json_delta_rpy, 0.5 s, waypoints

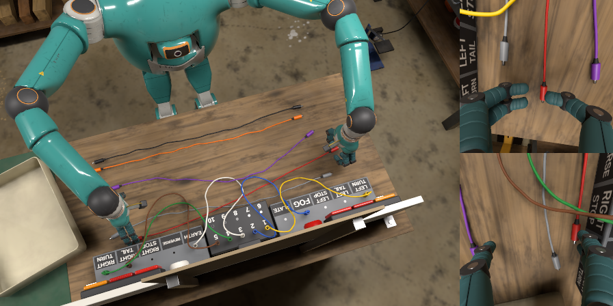R 612 -286 27, 0 -1 -100, 100 0 0, 126, tips 0 -75 145, 12 73 148, -12 74 147. L 601 406 32, 0 0 -100, -99 -14 0, 22, tips 0 20 130, 12 -19 131, -12 -19 131. Base. Camera 884 -59 1110, -33 12 -94, 30 95 1

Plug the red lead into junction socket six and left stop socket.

{"right": {"position": {"x": 1.8, "y": 0.9, "z": -9.4}, "rotation": {"roll": -0.1, "pitch": 0.2, "yaw": 0.0}, "thumb": {"thumb_x": 0.0, "thumb_y": 0.6, "thumb_z": 0.0}, "index": {"index_x": 0.0, "index_y": -0.1, "index_z": -0.6}, "middle": {"middle_x": 0.0, "middle_y": 0.1, "middle_z": 0.2}}, "left": {"position": {"x": 0.0, "y": -0.3, "z": -0.2}, "thumb": {"thumb_x": 0.0, "thumb_y": 0.0, "thumb_z": -0.1}, "index": {"index_x": 0.0, "index_y": -0.1, "index_z": -0.1}, "middle": {"middle_x": 0.0, "middle_y": -0.1, "middle_z": -0.1}}, "base": {"forward": 0.1, "left": 0.2, "turn_left": 0.0}}
